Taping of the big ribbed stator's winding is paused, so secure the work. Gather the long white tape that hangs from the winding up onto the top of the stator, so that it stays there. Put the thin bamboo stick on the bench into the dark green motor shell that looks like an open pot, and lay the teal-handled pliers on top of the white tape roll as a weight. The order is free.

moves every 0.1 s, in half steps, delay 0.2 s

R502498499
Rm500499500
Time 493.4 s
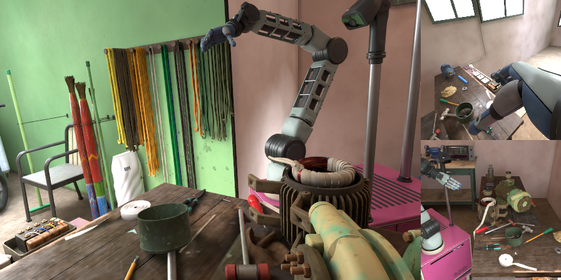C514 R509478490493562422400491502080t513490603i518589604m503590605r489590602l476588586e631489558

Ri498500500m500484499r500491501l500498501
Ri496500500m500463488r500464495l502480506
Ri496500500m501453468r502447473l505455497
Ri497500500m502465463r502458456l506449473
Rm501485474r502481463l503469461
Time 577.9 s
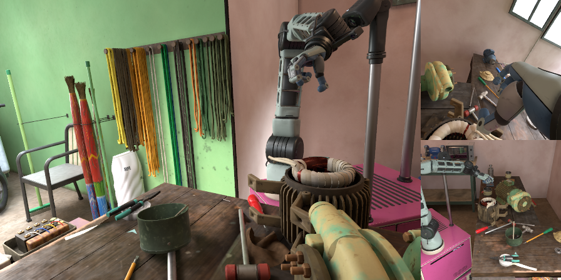C514 R554513400493588454415471457033t512508592i513570593m506537563r491534555l482533550e586472539

hold
hold
hold
hold
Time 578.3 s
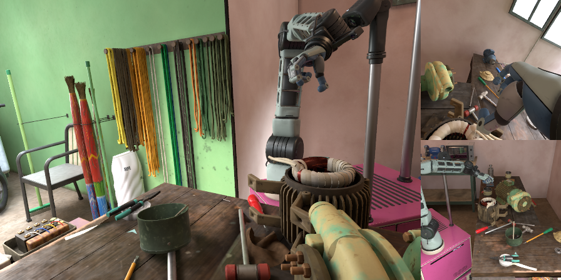C514 R554513400493588454415471457033t512508592i513570593m506537563r491534555l482533550e586472539

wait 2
R499508503507494503500t501503498i500497498
R496518505513488505500t502511498i501489499
R494528506517482508500t500503500i500497500m500500499
R494534509520478508500t500501500i500498500m499500500
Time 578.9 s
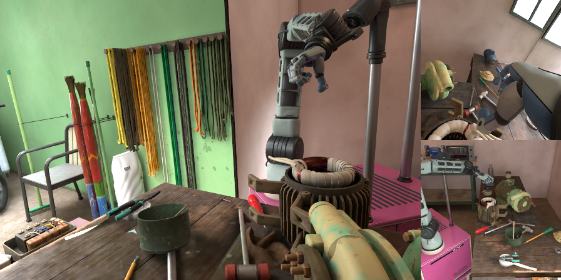C514 R554514401493589455416471455032t513509592i513570592m506537563r491534555l482533550e586472539

R494536509523476509500t500502500i500496500
R494536509523476509500
R494538509523478509500
R494536509523478509500t500503500m501500500
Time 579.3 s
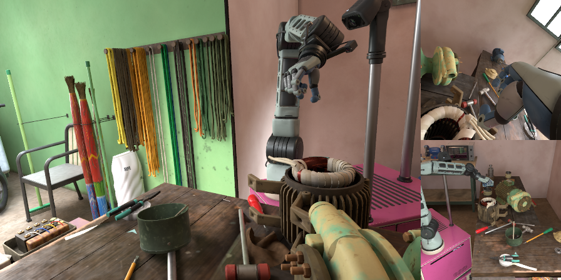C514 R553520402494594466424473441024t513513591i513565592m505537562r491534555l482533550e584472538

R494536509523476509500t500501499i500497499
R494538509524476510500t500505498i501493497m500500498r500500499l500500499
R496542508524478510500t500501499i500499499m500499500r500499500l500499500
R494546506523478509500t501501501i500503501m500500501
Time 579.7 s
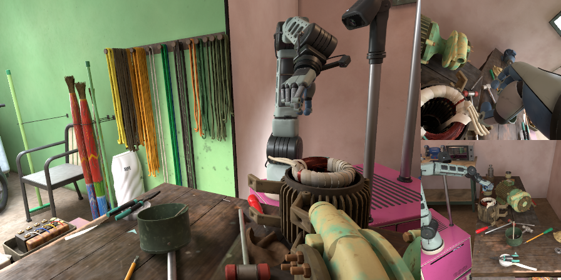C514 R551529405491598483439481423017t513518591i514559592m505537562r491534555l482533550e582471536

R498552504523476509500m500500501r500500501l500500501
R499558503523476509500
R501554502517482508500
R502544499513486505500
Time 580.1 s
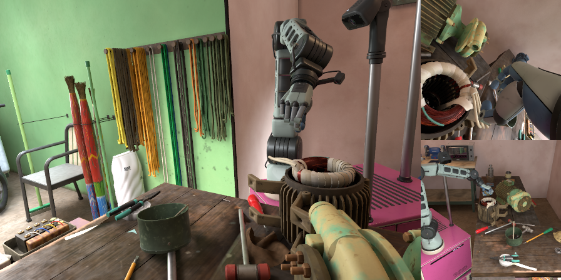C514 R549540407485599499455492411015t514520591i514559592m505536563r491533555l482532550e579471532

R502526499509492503500
R501508502
hold
hold
